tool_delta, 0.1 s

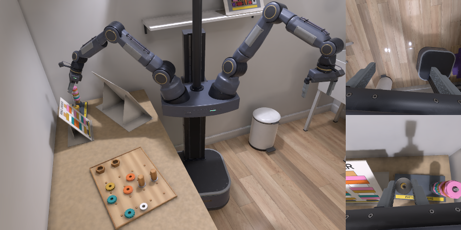R -684 715 1354, -46 87 -19, -38 0 93, 32. L 644 609 1001, 0 100 0, -100 0 -8, 110. Base. Camera 1730, -3 57 82, 100 5 0

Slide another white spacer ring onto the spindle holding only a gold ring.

R497500504500500500468 L500500500
